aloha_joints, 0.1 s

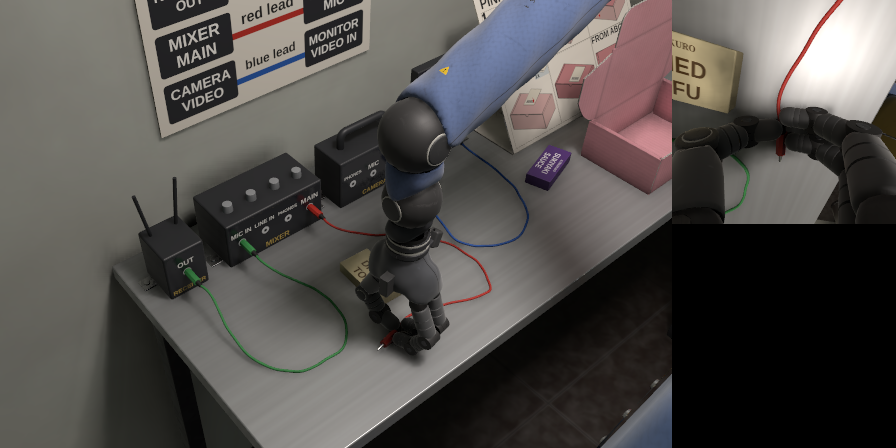R joints 102 18 -119 122 -62 -3 -10, 561 2 2, -1 2 -100, -94 -35 0, 0, tips 0 -13 158, 15 4 159, -15 12 160. Torso joints 704. Base. Camera -38 434 903, 64 -35 -68, -48 -88 0
[1.783, 0.316, -2.070, 2.137, -1.085, -0.051, -0.172, 0.00, 0.000, -0.013, 0.158, 0.015, 0.004, 0.159, -0.015, 0.012, 0.160, 0.704, 0.000, 0.000, 0.000]

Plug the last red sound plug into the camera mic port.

[1.806, 0.322, -2.052, 2.150, -1.099, -0.028, -0.161, 0.00, 0.000, -0.007, 0.154, 0.015, 0.000, 0.157, -0.015, 0.005, 0.157, 0.704, 0.000, 0.000, 0.000]
